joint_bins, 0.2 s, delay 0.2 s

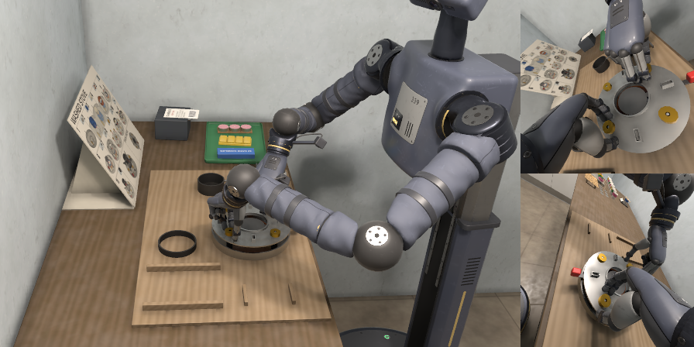R joints 26 38 -44 126 45 -75 6, 413 -82 927, 0 -1 -100, 60 80 -1, 34, tips 15 23 124, 23 72 125, 6 72 125, -10 42 58, -22 41 53. L joints 57 24 -64 84 79 -66 -34, 539 9 928, 0 1 -100, -14 99 1, 35, tips 15 -22 124, 24 -71 125, 6 -72 125, -10 -42 58, -22 -41 53. Torso joints 755. Base. Camera 798 1145 1732, -24 -84 -48, -97 24 5

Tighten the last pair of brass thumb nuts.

149 116 120 97 176 99 43 64 128 127 128 128 128 128 128 128 128 128 128 128 128 128 128 116 121 130 149 61 106 224 60 128 128 128 128 128 128 128 128 128 128 128 128 128 128 128 127 128 128 128
